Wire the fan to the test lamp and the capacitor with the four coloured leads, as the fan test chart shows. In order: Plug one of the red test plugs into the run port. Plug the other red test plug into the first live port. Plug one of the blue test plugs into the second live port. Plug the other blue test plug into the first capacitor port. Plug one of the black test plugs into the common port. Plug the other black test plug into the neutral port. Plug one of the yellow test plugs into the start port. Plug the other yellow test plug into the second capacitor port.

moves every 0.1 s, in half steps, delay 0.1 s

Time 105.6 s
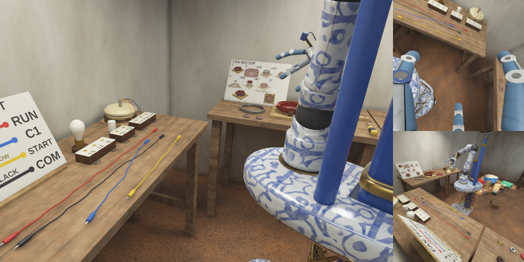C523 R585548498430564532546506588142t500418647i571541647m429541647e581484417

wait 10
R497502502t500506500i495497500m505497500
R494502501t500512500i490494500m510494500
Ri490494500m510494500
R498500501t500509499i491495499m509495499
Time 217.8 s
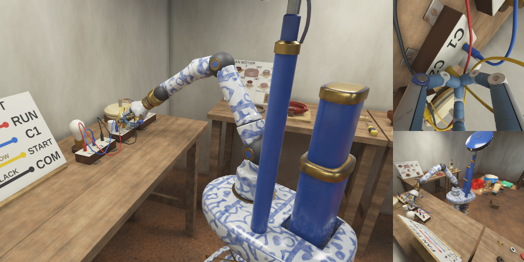C523 R417620552423563515439422512001t500495630i508505633m491505633e524543501

R497494499t500493501i500500496m500500496
R499494498t500488503i507505499m493505499
R501494497t500489503i509507500m492507500
R502494499t500491502i509507501m491507501
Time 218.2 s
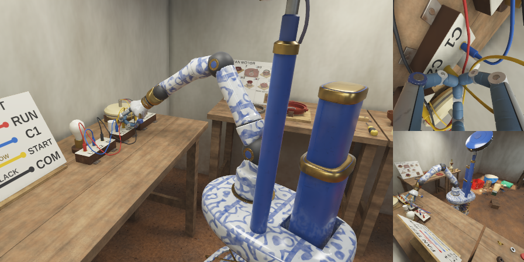C523 R416619552424563514438422513005t500489630i509504631m490504631e523543500

R504492500t500496501i504503501m496503501
R513484499t500499500
R521476497m501499500
R531468493498502497500
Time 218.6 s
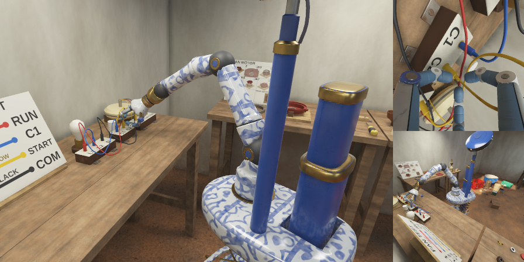C523 R418617551424563514438422513024t500480633i517510633m483510633e524541499

R542460489498502492500t500497500i502501500m498501500
R555448483497504483500t500492500i507504500m493504500
R569440480494508474500t500487501i512507501m488507501
R577438473492510472500t500486506i514508507m486508507
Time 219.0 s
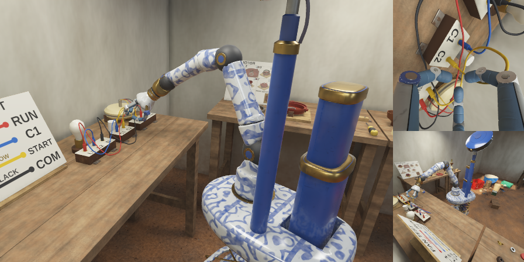C523 R427608549428568514434426515027t500478632i518511633m482511633e529535490

R580440471492510472500t500489507i511506507m489506507
R579442469494508474500
R576448466495508475500
R563460469495506480500
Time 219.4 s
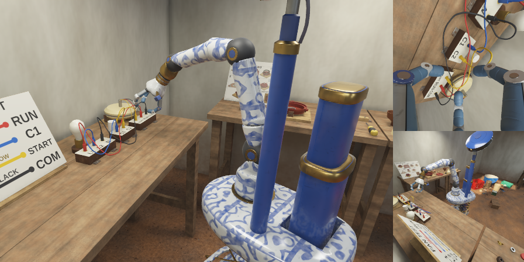C523 R444595542443581515423441524058t500463639i532518639m468518639e537528477

R545472478495504484500
R523486488497502490500
Rt500499500
hold
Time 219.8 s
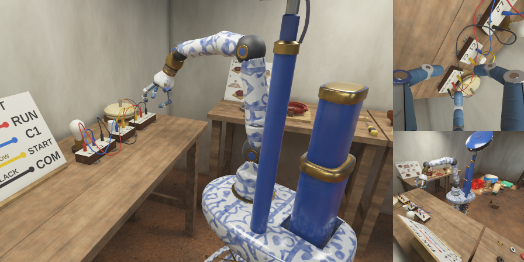C523 R455589537453587514418451528059t500463640i533519640m467519640e543526472

hold
hold
hold
hold
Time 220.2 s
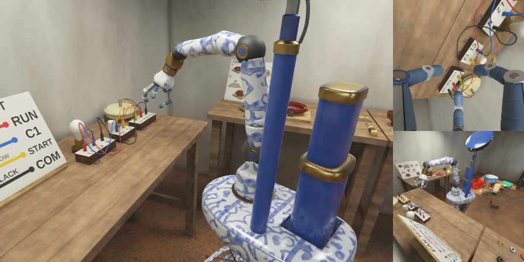C523 R455589537453587514417451528060t500462640i533519640m467519640e543526472

hold
hold
hold
hold
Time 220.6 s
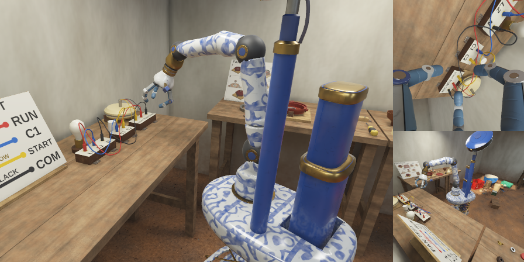C523 R455589537453587514417451528060t500462640i533519640m467519640e543526472

hold
hold
hold
hold
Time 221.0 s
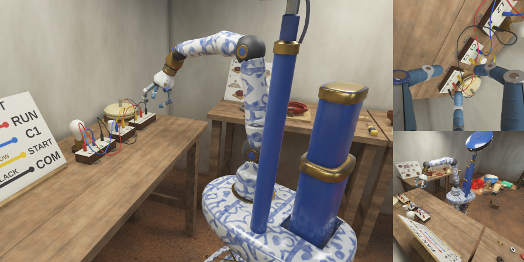C523 R455589537453587514417451528060t500462640i533519640m467519640e543526472

done
